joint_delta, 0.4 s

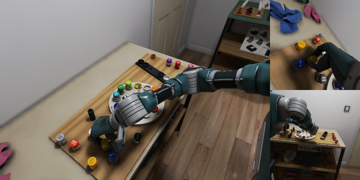R joints 52 16 -71 105 27 -80 50, 496 126 48, 1 1 -100, 89 46 1, 23, tips 15 27 124, 24 65 125, 6 65 125, -10 40 65, -21 39 58. Torso joints 691. Base. Camera 233 289 609, 42 -57 -71, -82 -58 -1

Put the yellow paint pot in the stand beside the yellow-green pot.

R520499516514529473489484t502528491i498486496m499487495r500500496l501501497 B500500500
